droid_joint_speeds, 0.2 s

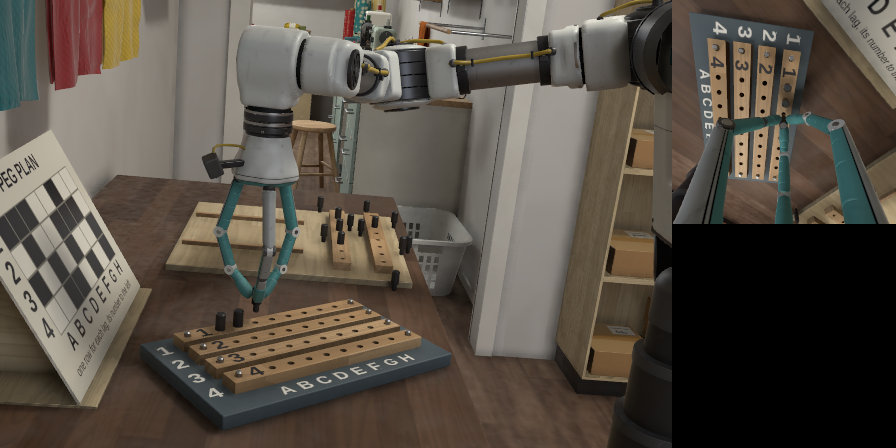R joints 79 17 -80 97 77 -97 151, 573 42 78, 0 0 -100, 30 -96 0, 8, tips 0 -11 199, 9 5 200, -9 6 199. Torso joints 333. Base. Camera 471 1026 453, 1 -96 -27, -100 -3 9

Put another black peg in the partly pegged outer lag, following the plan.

[-0.03, -0.01, -0.02, -0.01, -0.03, 0.03, 0.00, 1.00, 0.000, 0.000, 0.000, 0.000, 0.000, 0.000, 0.000, 0.000, 0.000, 0.000, 0.000, 0.000, 0.00]
